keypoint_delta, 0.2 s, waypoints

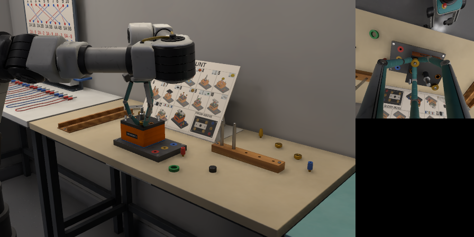R -122 421 1270, 0 100 0, -51 0 86, 19, tips 0 -15 199, 14 9 200, -15 8 199. Base. Camera 532, 0 31 95, 100 1 0

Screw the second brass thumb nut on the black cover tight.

R500498500511500503489500497t500500500i500500500m498501500 B500500500
